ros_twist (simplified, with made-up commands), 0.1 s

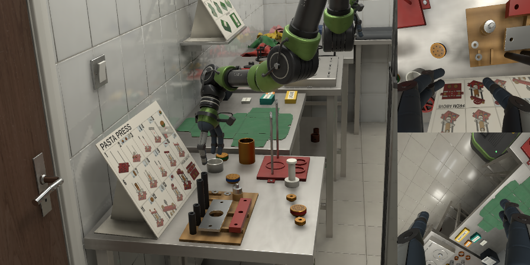R 64 -680 1147, 0 0 -100, 70 71 0, 126, tips 0 -75 146, 12 74 147, -12 74 147. L 459 -9 901, 0 0 -100, 19 98 0, 70, tips 0 44 146, 12 -43 146, -12 -43 146. Base. Camera 37 1556 1522, 26 -91 -32, -96 -26 -7

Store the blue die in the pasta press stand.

right_twist: {linear: {x: 0.007, y: 0.002, z: 0.000}, angular: {x: 0.00, y: 0.00, z: 0.00}}
right_gripper: {position: 0.126}
right_thumb: {thumb_x: 0.000, thumb_y: 0.000, thumb_z: 0.000}
right_index: {index_x: 0.000, index_y: 0.000, index_z: 0.000}
right_middle: {middle_x: 0.000, middle_y: 0.000, middle_z: 0.000}
left_twist: {linear: {x: -0.023, y: -0.043, z: -0.028}, angular: {x: -0.04, y: 0.01, z: -0.31}}
left_gripper: {position: 0.070}
left_thumb: {thumb_x: 0.000, thumb_y: 0.000, thumb_z: 0.000}
left_index: {index_x: 0.000, index_y: 0.000, index_z: 0.000}
left_middle: {middle_x: 0.000, middle_y: 0.000, middle_z: 0.000}
cmd_vel: {linear: {x: 0.000, y: 0.000}, angular: {z: 0.00}}
